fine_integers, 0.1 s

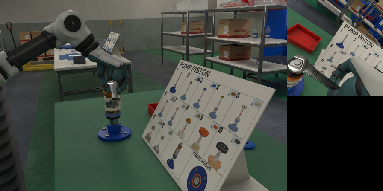R 479 -393 1001, 3 3 -100, 98 -21 2, 14, tips 15 31 124, 23 60 125, 6 59 125, -10 43 56, -22 42 51. Base. Camera 265 -1149 1209, 36 89 -29, 92 -39 -4
47896,-39310,100063,-24327,-19742,-709,1391,1464,3070,12448,2290,5975,12549,642,5947,12526,-1044,4276,5571,-2212,4150,5058,0,0,0

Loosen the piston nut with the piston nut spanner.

50780,-39270,100181,-21339,-22935,-846,11,1688,6414,10960,2072,4382,11912,554,4968,12033,-1066,4298,5554,-2174,4149,5046,-20,23,1
